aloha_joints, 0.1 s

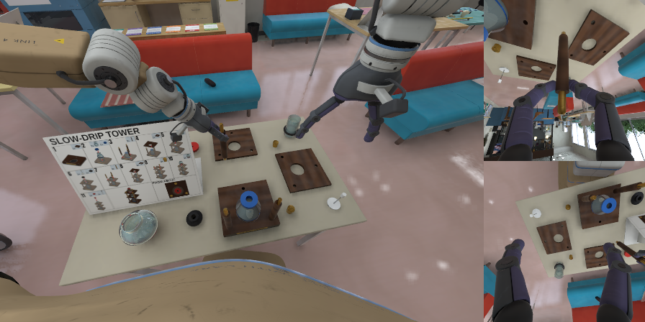R joints 132 20 -105 100 -83 37 78, 369 -178 370, 0 0 -100, 0 100 0, 126, tips 0 -74 146, 0 74 147. L joints 107 31 -110 107 -44 -6 26, 476 98 250, 37 -43 -82, 77 64 0, 15, tips 0 13 145, 0 -19 146. Torso joints 494. Base. Head 4 54. Camera 95 6 633, 58 4 -81, 7 -100 0
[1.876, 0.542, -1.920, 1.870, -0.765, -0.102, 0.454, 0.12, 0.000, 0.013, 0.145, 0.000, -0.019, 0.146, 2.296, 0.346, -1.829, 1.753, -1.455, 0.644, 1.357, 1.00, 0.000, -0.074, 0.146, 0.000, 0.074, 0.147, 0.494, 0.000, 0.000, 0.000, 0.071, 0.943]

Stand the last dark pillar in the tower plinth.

[1.825, 0.462, -1.907, 1.991, -0.749, -0.224, 0.515, 0.00, 0.000, -0.007, 0.135, 0.000, 0.014, 0.129, 2.296, 0.347, -1.829, 1.753, -1.455, 0.643, 1.358, 1.00, 0.000, -0.074, 0.146, 0.000, 0.074, 0.147, 0.494, 0.000, 0.000, 0.000, 0.070, 0.942]
